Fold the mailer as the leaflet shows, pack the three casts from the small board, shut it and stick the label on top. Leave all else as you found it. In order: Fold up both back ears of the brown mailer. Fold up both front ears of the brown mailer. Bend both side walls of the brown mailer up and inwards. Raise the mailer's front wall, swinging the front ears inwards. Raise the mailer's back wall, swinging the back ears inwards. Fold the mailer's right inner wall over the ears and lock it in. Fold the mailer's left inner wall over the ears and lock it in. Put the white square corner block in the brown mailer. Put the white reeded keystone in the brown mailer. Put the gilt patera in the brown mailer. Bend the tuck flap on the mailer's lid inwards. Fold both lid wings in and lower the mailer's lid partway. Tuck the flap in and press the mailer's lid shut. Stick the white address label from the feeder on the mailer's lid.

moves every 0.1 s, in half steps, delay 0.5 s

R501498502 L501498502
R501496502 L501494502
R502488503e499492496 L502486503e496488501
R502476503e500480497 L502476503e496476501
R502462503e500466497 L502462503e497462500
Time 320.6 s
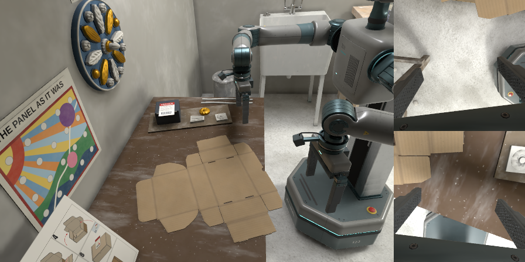C538 R536678505500600500492500600128e555620587 L577669383500600500492500600128e659614363

R502450503e499454496 L504450502e496450501
R501440502e499444496 L501438502e496440501
R501430502e501436494 L503428500e496434501
R501426502e501434494 L501426502e494432502
R503428500e501438494 L502428503e494436502
R504438502e499444496 L502438503e496442501
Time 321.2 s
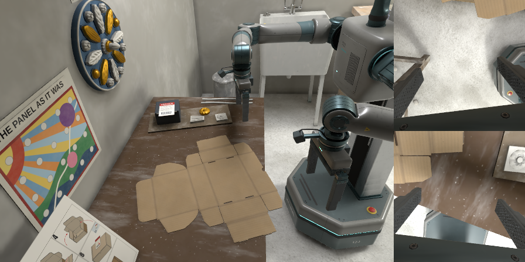C538 R536675505500600500493500600128e555617587 L577667383500600500492500600128e659612363

R504438502e499444496 L502438503e496442501
R502440503e499442496 L501438502e496438501
R501436502e499440496 L501436502e496436501
R501438502e499440496 L502436503e496436501
R501438502e499440496 L502436503e496436501
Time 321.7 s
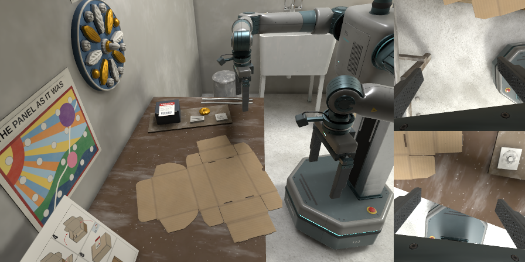C538 R536661505500600500492500600128e555605587 L577652383500600500492500600128e659600363

R502438503e499440496 L502436503e496436501
R502434503e499440496 L501434502e496434501
R502436503e499440496 L501436502e496434501
R502434503e499440496 L504434502e496434501
R502436503e499440496 L504436502e496436501
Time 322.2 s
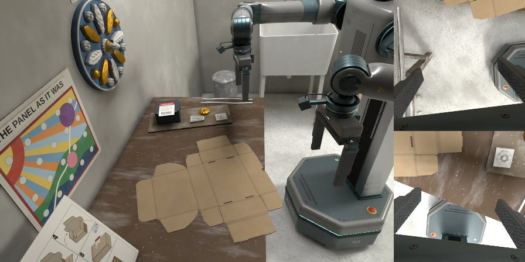C538 R536649505500600500493500600128e555593587 L577640383500600500492500600128e659588363

R502436503e499438496 L504434502e496436501
R503434500e499438496 L502434503e496434501
R503434500e501438494 L502434503e496434501
R503438500e499442496 L502438503e496436501
R502448503e499446496 L502446503e496438501
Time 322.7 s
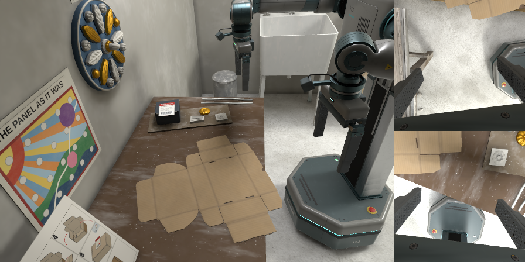C538 R536636505500600500493500600128e555581587 L577628383500600500492500600128e659575363

R502460503e500458497 L501458502e496450501
R502474503e500472497 L501472502e496464501
hold
hold
hold
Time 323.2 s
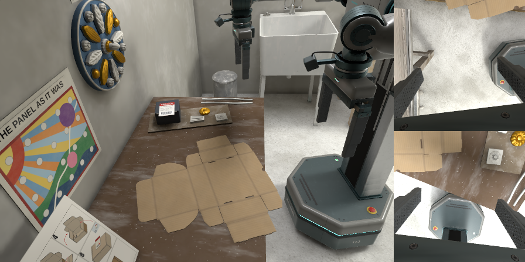C538 R536624504500600500493500600128e555568587 L577616383500600500492500600128e659563363

hold
B501501500
B506507502
B512515505
B520523508
B526531510
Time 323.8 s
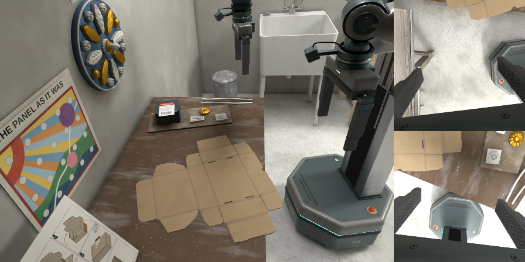C538 R536620505500600500493500600128e555562587 L577612383500600500492500600128e659557363

L499502496 B533538513
B537544515
B541549516
B543552517
B545554518
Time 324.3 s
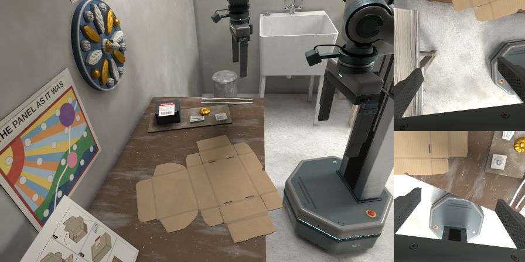C538 R532620496500600500491500600128e551562580 L575611375500600500491500600128e657557357

B546555518
B546555518
B544553517
B541549516
B537544515
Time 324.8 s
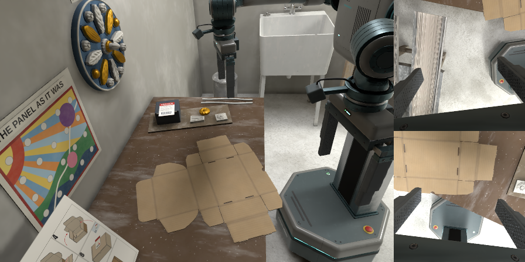C538 R515620461500600500485500599128e531562548 L565612342500600500485500599128e649557332

B532538513
B526531511
B520523508
B513515505
B506507502
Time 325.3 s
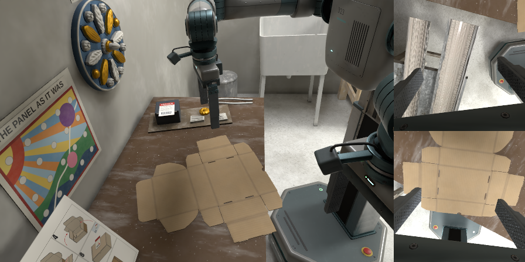C538 R500620421500600500479500598128e510562510 L557612306500600500479500598128e642557300

hold
hold
hold
hold
hold
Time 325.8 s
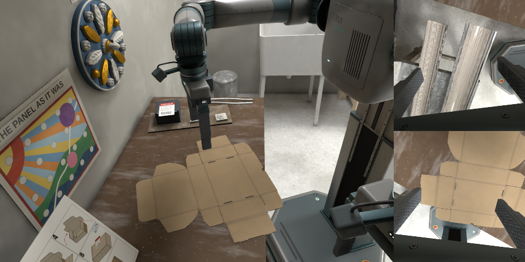C538 R493620402500600501476500597128e499562488 L554612289500600500476500597128e638557283

R498526538500478500460 L484528536500520500460
R496552581500456500460 L468552579500538500460
R496576618500438500460 L454576614500556500460
R494586629499432498475 L447584626500560500476
R494588629499430498500 L447588626501564502500e411474509
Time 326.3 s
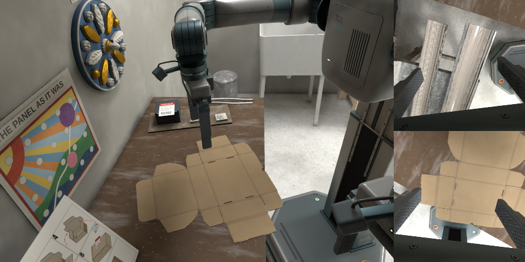C538 R494620403500600500476500597128e499562487 L554611289500600500476500597128e638557283

R496588626500430500500 L448590623501564502500
R497588623500428500500e512544617 L448590620501564502500
R497588623500428500500 L448590623501562502500
R495588627502428499500 L448590623501562502500
R496588628500430500500 L447590626501564502500e368526533
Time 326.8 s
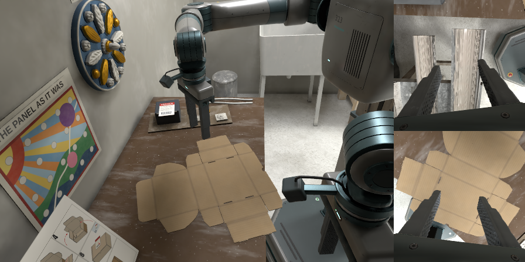C538 R492632419500600500447500585064e497569502 L546623305501600500504500600063e630554283

R496588628500430500500 L446590624501564502500
R495588627500430500500 L445590626502564503500
R495588627500428500500 L446590624502564503500
R496588626500428500500 L446590624501564502500
R495586627500428500500 L446590624501564502500e364544578
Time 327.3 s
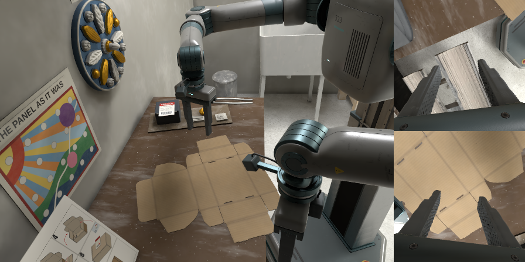C538 R491650443500600500413500549064e500579526 L536642328501600499546500589063e608551287

R497584620501432502500e548518584 L445590626501564502500e370546586
R497560588501450502500 L446590624501562502500e376552591
L449586618501560502500e389556592
L463562586501544502500e423542567
R502500503 L479536547e457522540
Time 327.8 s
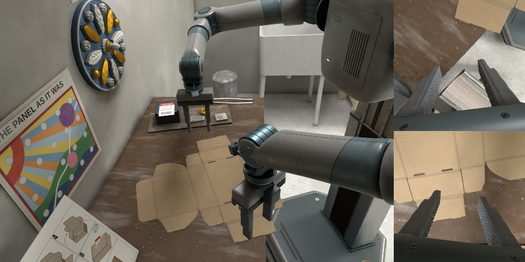C538 R489667468500600500400500503064e508587548 L525660352501600499580500561063e582558296

Le483506517
hold
hold
hold
hold
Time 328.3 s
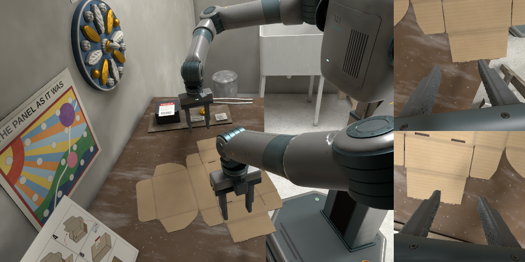C538 R488677482500600500403500476064e514589560 L515676373501600499596499528063e558567313

hold
L502496499
hold
hold
R477530492503500500460 L475528506497500500460
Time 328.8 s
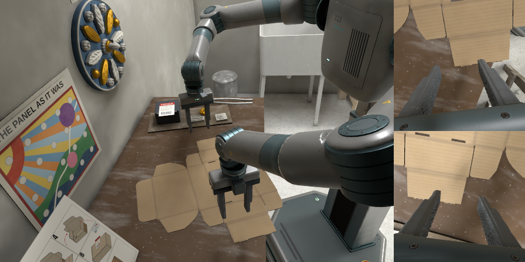C538 R488677482500600500403500476064e514589560 L514677375500600500597500524063e556568315

R454562484508502501460 L446562514492502499460
R439592480511502502460 L427590518489502498460
R440604481511502502476 L425602519489502498477
R457602489 L447602511
R478596496 L472596505e475572547
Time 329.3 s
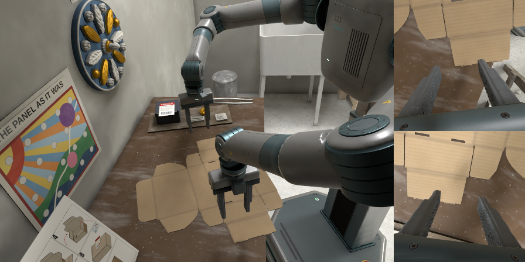C538 R488677482500600500403500476064e514589560 L514677375500600500597500524063e556567314

R494574499502500503500 L493574500e488554528
R500550500 L502552499e491534521
R502532499 L502534499e497526512
R500522500 L502524499
R503516500 L500516500
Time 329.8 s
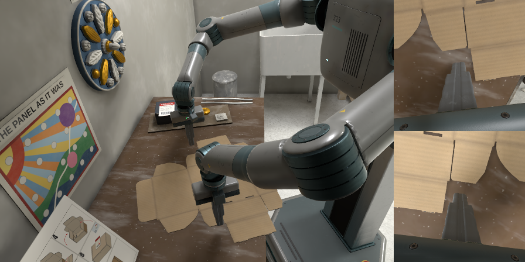C538 R477695478500600506403501477000e510597548 L501695378502600494597499523000e546579327

R503508500
hold
hold
R503504488 L498502511
R505500477 L495498523
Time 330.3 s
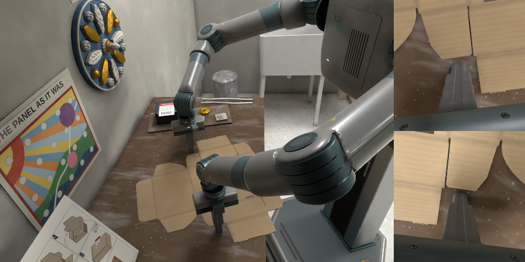C538 R477704478499600507403501477000e510603545 L501704378502600494597500523000e545586330

R508498470 L492498530
R509496464 L493496532497500500500
R509490474507500503500 L497490517489500498500
R508482477516498506500e477490447 L499480516482500496500
R510472476527498507500 L500472520472500495500
R509464474536498509500 L499464523465500493500
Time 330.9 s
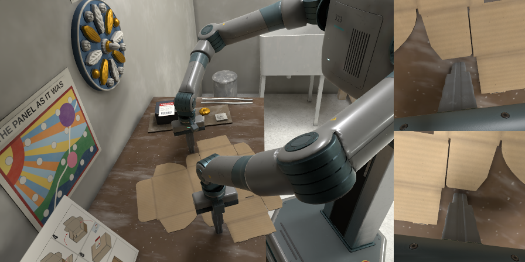C538 R477704478498600507403500477000e510603544 L501704378502600493597500523000e545587331

R510460473539500509500 L497462527463500492500
R509462471535500507500 L497462527464500491500
R507472478 L498472521e481506553
R505486489500498500500 L501486512498502501500e503512498
R501508502474498494500 L503510498526502506500
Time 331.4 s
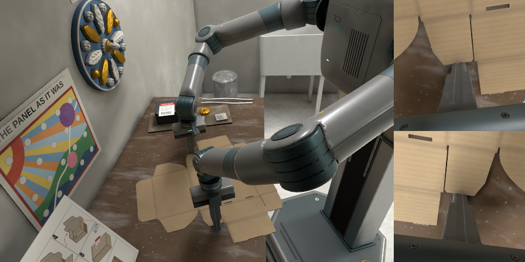C538 R477703476496598518403500477000e507602537 L500703380504598483597500523000e540585338

R499528513455498488500 L505530487547502511500
R500538514445500488500 L507540485555500512500
R500540510447500488500 L505540489554500513500
R503526498460500492500 L502526503541498510500
R504508485471500494500 L498510514529500509500
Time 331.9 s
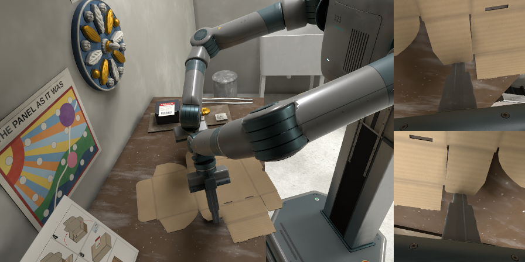C538 R478697475491591540403500478000e503600523 L499696382510591460597500523000e533584353

R505488479480500497500 L497490520519500506500
R505474479484500499500 L497474520515500504500
R509462474489500498500e496484505 L496460525
R511456467e492480496 L495454531
R511454457 L493454542
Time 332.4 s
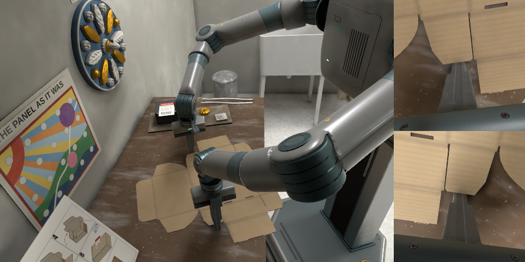C538 R477703477498599511403501477000e509603542 L500703380503599490597500523000e544589332

R514458448 L492458550
R518466436 L488466563e476486532
R518476436497500500500 L489474567e473492539
R517484434494500499500 L489482567506500501500e473498541
R519490430492500499500 L488490570508500501500e478506538
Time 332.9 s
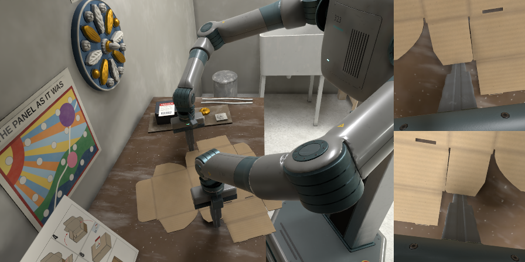C538 R477699475500600502403500478000e510601546 L499699382500600498597500523000e547587327

R519500427489500498500 L487500571511500502500
R521510426489500498500 L486510574512500503500
R517522431489500498500 L487524568511500505500
R516534440 L488534563510500503500
R514542454494500499500 L491542546
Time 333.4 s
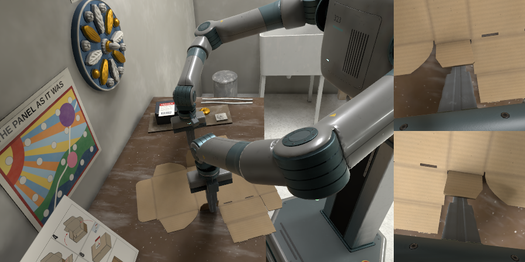C538 R480692464500600500403500477000e507599541 L497692392500600500597500523000e543584333

R512544465 L494544533
R507538478 L498538521
R505532487 L499532513
R504522495 L502522506
R500516497 L498516501
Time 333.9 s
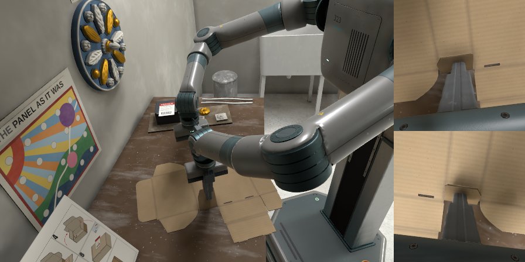C538 R483695450502600493403500477000e506603533 L494695406498600507597500523000e540589340

R490512497e497502485 L490512497e497508512
R479512495 L479512495
R467512492 L467512492
R460512489 L461512491
R459512490 L459512490
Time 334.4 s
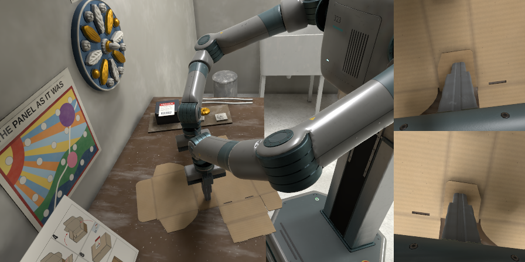C538 R484702446502600492403500477000e507608529 L493702411498600509597500523000e539595344

R459512490 L460512492
R461512491 L461512491
R460512489 L461512491
R460512489 L461512491
R460512489 L461510491
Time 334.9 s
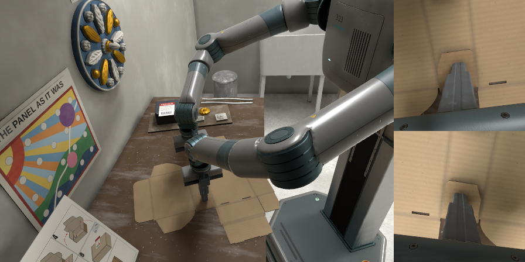C538 R481702445502600491403500477000e506607526 L489702410498600509597500523000e538595346

R460512489 L460510492
R461512491 L461510491
R474510494 L474508494497500502500
R488502497504500502500 L486500498496500501500e492494520
R498476497 L497474502
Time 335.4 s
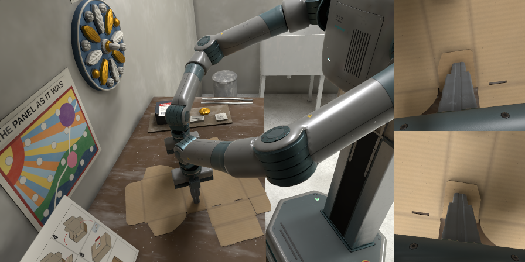C538 R474702443503600491403501477000e505607521 L482702408498600509597499523000e537597349

R501444494 L498442504
R503410493e484450509 L501408504
R507390495e483440514 L505390504
R516396501e486444518 L515396504
R528414512 L529416499
